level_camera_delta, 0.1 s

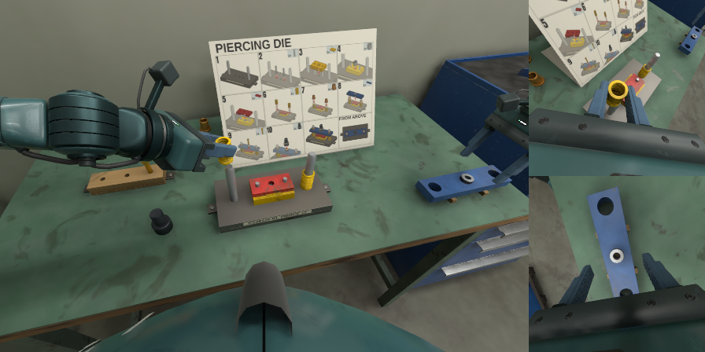R 486 374 384, -24 97 -6, -23 0 97, 78. L -75 281 336, 58 60 56, 70 0 -72, 27. Base. Head 0 47. Camera 1306, 0 73 68, 100 0 0

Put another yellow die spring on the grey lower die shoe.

R500500500 L505501493499503500474 B500500500
